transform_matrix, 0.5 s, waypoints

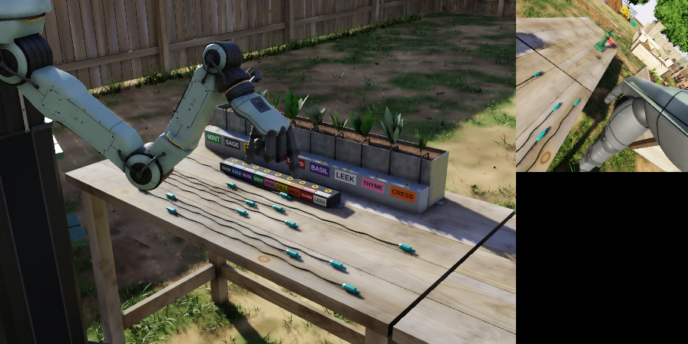R 669 253 281, 0 0 -100, 100 0 0, 82, tips 20 -13 147, 19 125 148, 7 52 90, -14 48 80. Base. Camera 1462 -642 760, -63 68 -38, 74 67 -3
matrix: 0.000 1.000 0.000 0.669 1.000 0.000 0.000 0.253 0.000 0.000 -1.000 0.281; gripper: 0.082; thumb: 0.020 -0.013 0.147; index: 0.019 0.125 0.148; middle: 0.007 0.052 0.090; ring: -0.014 0.048 0.080
base: 0.000 0.000 0.000

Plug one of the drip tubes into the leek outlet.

matrix: -0.044 0.999 0.028 0.658 0.999 0.044 0.016 0.263 0.014 0.029 -0.999 0.281; gripper: 0.074; thumb: 0.020 -0.009 0.148; index: 0.019 0.114 0.150
